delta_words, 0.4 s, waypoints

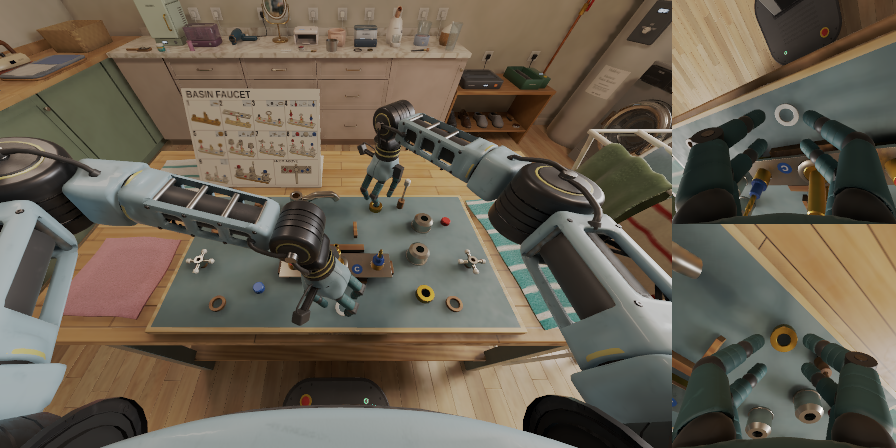R 124 456 476, 0 100 0, 73 0 68, 39, tips 18 -28 131, 19 27 131, -19 28 131, -19 -28 131. L 5 459 170, 25 97 -6, -88 25 40, 38, tips 18 27 131, 19 -27 131, -19 -27 131, -19 27 131. Base. Head 0 51. Camera 538, 0 78 63, 100 0 0

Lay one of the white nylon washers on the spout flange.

R right 1 close 1t500501500i500500500m500500499r500500500 L right 17 up 4 away 1 tipaway 4 cw 4 tipleft 15 close 1i500500500m500499500r500500500 B500500500
